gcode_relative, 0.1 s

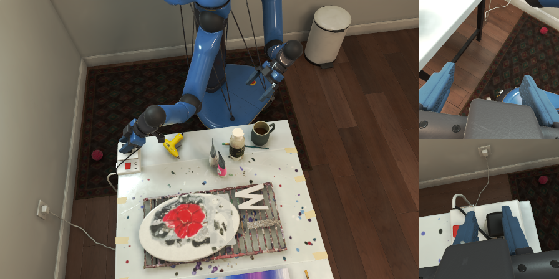R 100 -812 826, -48 -49 -73, -72 70 0, 36. L 344 -272 800, -28 -68 -67, -93 38 0, 94. Camera 772 -1049 1886, -34 37 -86, 78 62 -5

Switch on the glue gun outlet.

T1 G91 G1 X11.1 Y-11.4 Z-1.4 A0.0 B0.0 C2.0 S8.7
